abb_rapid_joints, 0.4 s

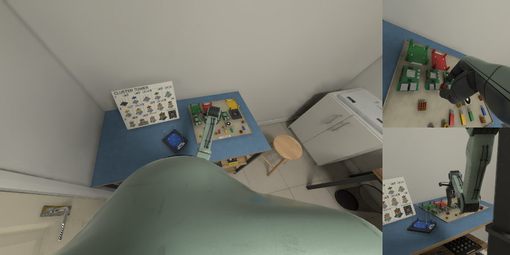R joints 28 17 91 -2 -71 3, 626 -276 76, -1 0 -100, 86 -51 0, 4, tips 20 40 148, 22 72 150, 8 54 76, -14 52 68. Torso joints 755. Base. Camera 97 -14 870, 52 -11 -85, -20 -98 0
MoveAbsJ [27.9,16.6,90.9,-2.1,-70.7,2.6], vmax, fine, tool0;
g_MoveTo 3.6;
Set_thumb [19.9,40.3,148.2];
Set_index [21.5,72.4,150.2];
Set_middle [8.3,53.6,75.7];
Set_ring [-13.5,52.0,67.8];
Set_torso [754.5];
Set_base [0.0,0.0,0.0];

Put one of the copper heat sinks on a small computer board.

MoveAbsJ [29.5,21.8,82.4,9.9,-68.6,-16.2], vmax, fine, tool0;
g_MoveTo 0.0;
Set_thumb [27.1,69.8,136.0];
Set_index [26.4,43.4,138.3];
Set_middle [8.3,53.7,75.6];
Set_ring [-13.5,51.4,67.7];
Set_base [0.2,0.0,0.0];
